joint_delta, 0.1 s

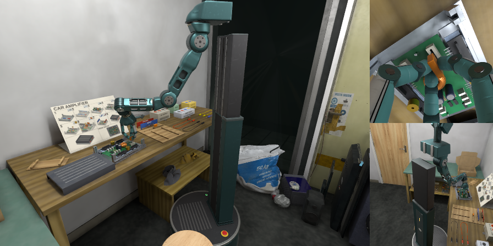R joints 1 23 70 -41 -104 -81, 482 -77 914, -4 -1 -100, 29 96 -2, 4, tips 0 -7 151, 15 9 152, -6 4 151. Torso joints 827. Base. Camera 389 1072 1422, -20 -91 -35, -98 22 0

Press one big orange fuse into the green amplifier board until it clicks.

R500499501501501501496t500510494i484491491m514492491 B500500500
